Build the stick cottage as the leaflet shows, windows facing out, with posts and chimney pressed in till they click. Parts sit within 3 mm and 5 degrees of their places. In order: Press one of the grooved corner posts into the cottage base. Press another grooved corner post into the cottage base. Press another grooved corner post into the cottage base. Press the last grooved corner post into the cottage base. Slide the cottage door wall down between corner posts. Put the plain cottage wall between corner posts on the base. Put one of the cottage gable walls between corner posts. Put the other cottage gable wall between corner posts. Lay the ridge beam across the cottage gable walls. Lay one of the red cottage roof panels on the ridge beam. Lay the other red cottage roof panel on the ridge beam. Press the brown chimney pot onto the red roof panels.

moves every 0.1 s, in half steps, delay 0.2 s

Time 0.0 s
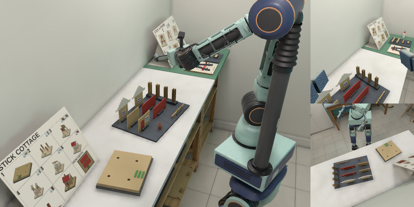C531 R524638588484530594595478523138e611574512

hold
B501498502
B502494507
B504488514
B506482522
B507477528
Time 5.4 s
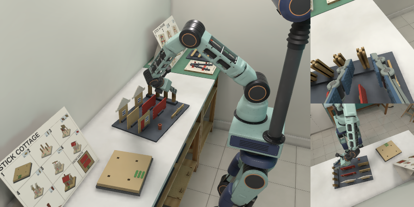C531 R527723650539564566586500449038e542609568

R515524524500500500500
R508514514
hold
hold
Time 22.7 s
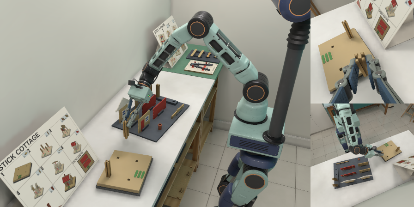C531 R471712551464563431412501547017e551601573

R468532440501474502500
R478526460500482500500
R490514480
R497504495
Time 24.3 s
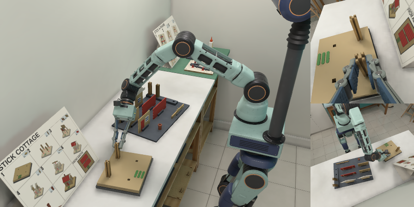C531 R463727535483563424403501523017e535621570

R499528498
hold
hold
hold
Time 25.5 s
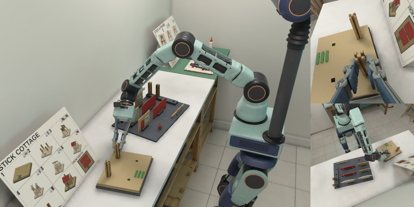C531 R463729535483564425403501523017e535622570

hold
hold
hold
hold
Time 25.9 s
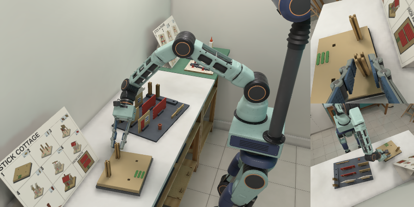C531 R463728535483564425403501523030e535621570

R506486517
R510472536500502500500
R513470548500508500500e518474510
R512478551500514500500
R515486563500524500500
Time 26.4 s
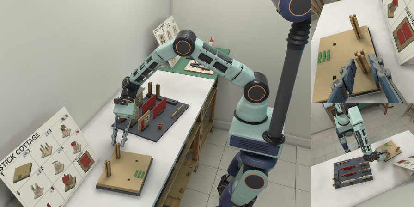C531 R464725538482564425403501524030e536619571

R520490579499532503503
R525490588499538503500
R529490586498538501500
R531490586498538501500
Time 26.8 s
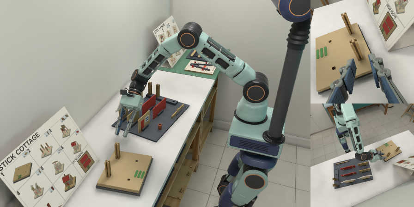C531 R467721552469563429408500540030e542612576

R534490587498538501500
R540490586500538500500e537470515
R544490583500538500500e535470511
R545490582500538500503e537472515
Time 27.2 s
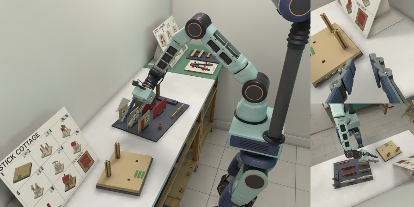C531 R474719574447562442427500568033e553603583

R548490583498536501500e537476515
R553492583497538499500
R554492582499538498500
R556492581500538500500
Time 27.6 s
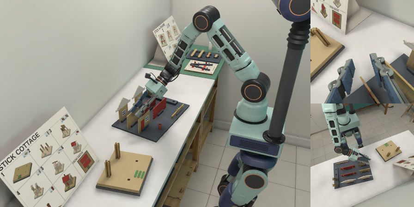C531 R483717590434561457446500584036e559598586

R556494581500536500500
R555498583499538498503
R555500586499538498500
R552504585499538498500
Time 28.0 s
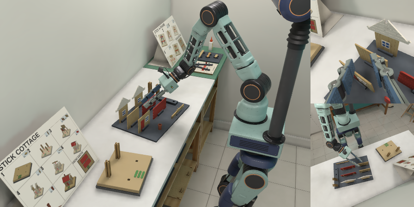C531 R495715608424561477472501596036e567594588

R549504589499538498500
R547506593499538498500
R546510596499538498500
R542512596501540497500
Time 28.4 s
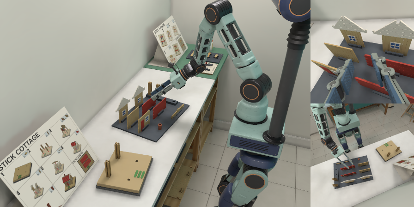C531 R507715630421562502504502600039e572593592

R537514599501540497500
R531516598500538496500e485516514
R527518594500536496500
R516518577502530496500
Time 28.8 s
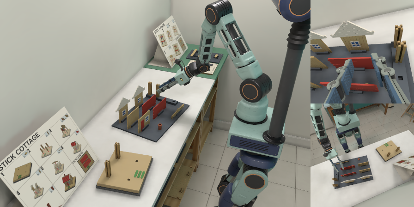C531 R515718649426563522530502595039e572595595

R509516553503520498500
R502508527502512499500
R501502509
hold
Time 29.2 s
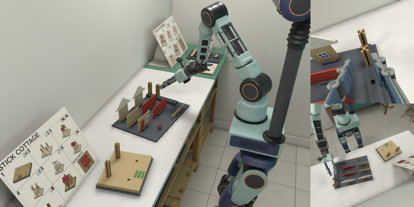C531 R518722666433565537549501587039e569599598

hold
R487510506
R477520512
R473524514
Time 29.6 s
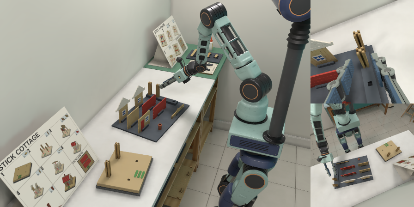C531 R519722667434565539551500586039e568599598

R479520512
R481518511
R483518510
R490510506
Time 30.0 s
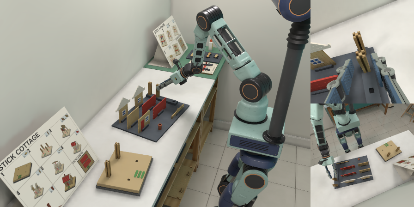C531 R514726669434565539551500586039e564604601

hold
R500498500
R500500500500500500461
hold
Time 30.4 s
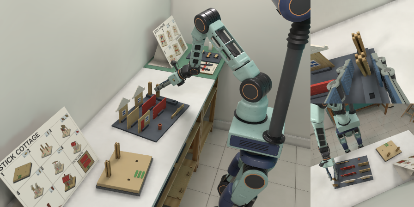C531 R511729671434565539551500586039e563606602

hold
hold
hold
hold
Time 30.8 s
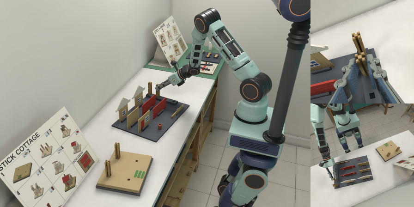C531 R511729671434565539551500586018e563606602

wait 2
R500482500500498500500
R500460500
R498438492503490501500
R491428482504482500500
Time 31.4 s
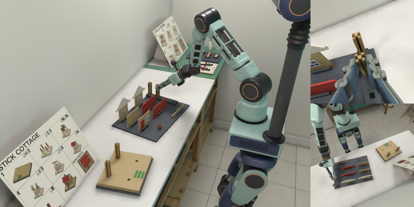C531 R511727671434565538551500586017e563605601

R484422463504476500500
R476422442505474501500
R469434423505472501500
R467450410504470500500
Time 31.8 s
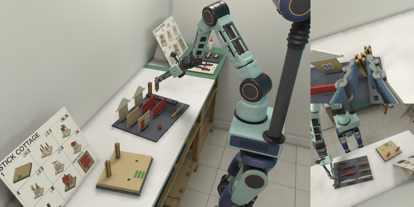C531 R510713667430564532541498591017e571595596

R468464405502470499500
R470474401502470499500
R471484398503470501500
R472490396503470501500
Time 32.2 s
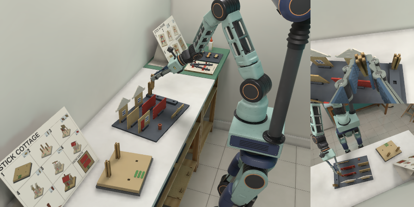C531 R503700645424563517518495598017e579585584

R473496394503470498500
R476500395502470496500
R476504395501470497500
R477508397501470497500
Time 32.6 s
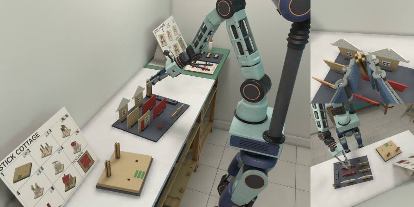C531 R498698625422563504499492600017e581583579

R478510394501470497500
R480510398501470497500
R481512392499468498500
R481514395499470498500
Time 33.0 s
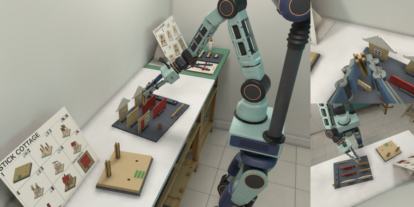C531 R493700600425565486474491596017e581582574

R482516397500470496500
R482518397500468496500
R482518397498468497500
R482520397498470497500
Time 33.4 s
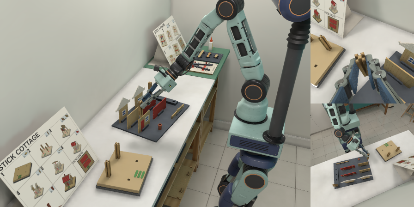C531 R490702579431567472455492589017e578582572

R482518397499470498500
R482520394496468498500
R482520397496468498500e457522484
R484522397496468498500e454526481
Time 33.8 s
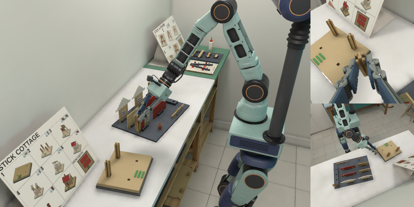C531 R486707557441568456435494576017e572585569

R484524397496468498500
R484524397496468498500
R483524398496468498500
R481524399495468499500
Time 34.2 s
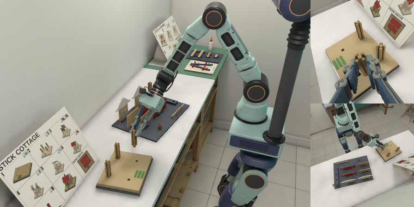C531 R483712534456568441419497558017e562590566

R483524403495468499500
R484524409495470499500
R487522428496478500500
R492520451497484499500
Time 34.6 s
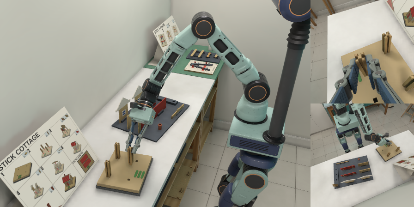C531 R480717512473566430407501536017e550599561

R496510479
R499502494
R500500500
hold
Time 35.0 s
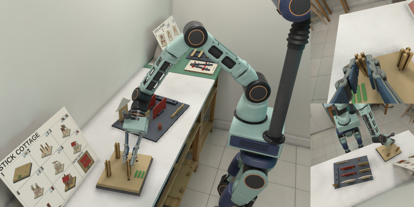C531 R478721500483565426403502524017e544606558

hold
R500508500
R498516501
R498518501498498501500
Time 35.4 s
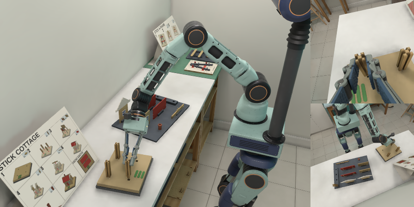C531 R478721500483565426403502524017e544606558

R500516500
R500516500500500500500
R500516500
R500518500
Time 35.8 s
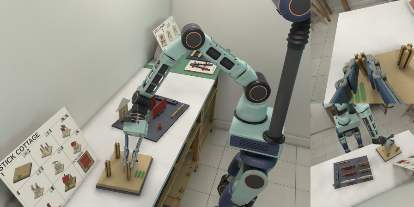C531 R478725500483564425403502523017e542609559

R498518501
R499520503
R500526500
R500526500
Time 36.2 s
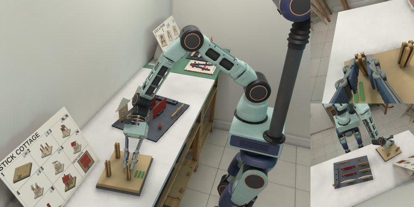C531 R478727500483564425403502523017e540611559

hold
R500520500
hold
hold
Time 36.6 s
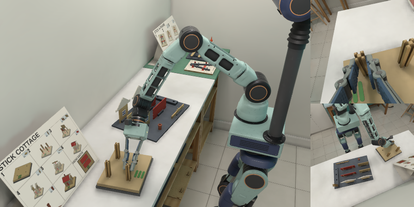C531 R478729500483563425403501523018e540612560

R500510500
R500504500
R500498500
R501494502
hold
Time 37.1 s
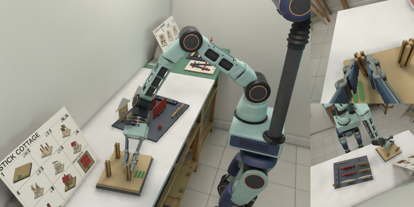C531 R478729500483564425403502523017e540612560

hold
R499494503500500500512
hold
hold
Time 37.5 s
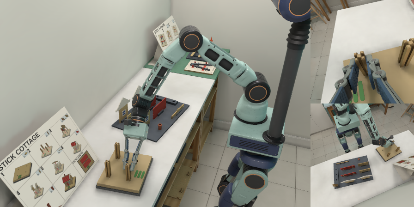C531 R478729500483565426403502523018e540611559

R500500500
hold
hold
hold
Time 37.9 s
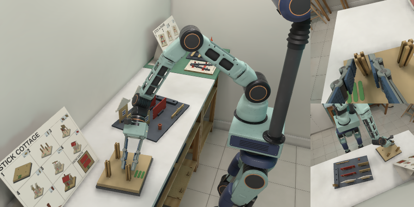C531 R478728501483565426403502523030e540611559

hold
R506486517
R510472536500502500500
R511470545500506500500
R511480545500508500500e521476511
R510486562498518501500e524476520
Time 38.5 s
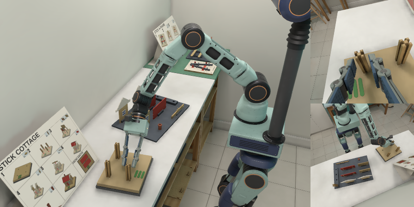C531 R479725504482565426403502524030e542608561

R513488583499526503500
R517490597499530503500
R517492602498532501503
R518494603498534501500
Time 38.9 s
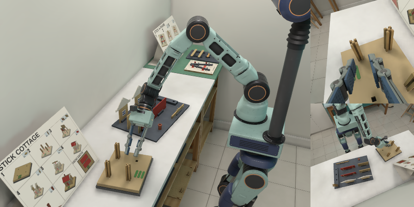C531 R481721521470564429408500540030e550600568

R521494604498534501503
R520494602498532501500
R520494602498532501500
R521496604498534501500
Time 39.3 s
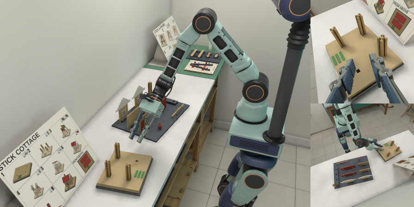C531 R485719541454563437420500559033e556597574

R523496603498534501500
R522498606500534500503
R521498604500534500500
R524498605497534499500e518496517
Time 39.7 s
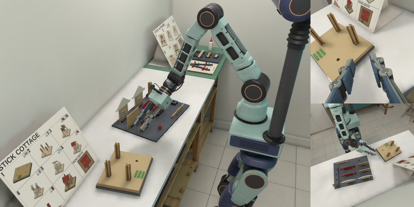C531 R489718564439561450437500578033e562594581

R524498605497534499500
R524500605500534500500
R523500603500532500500
R522502606499534498500
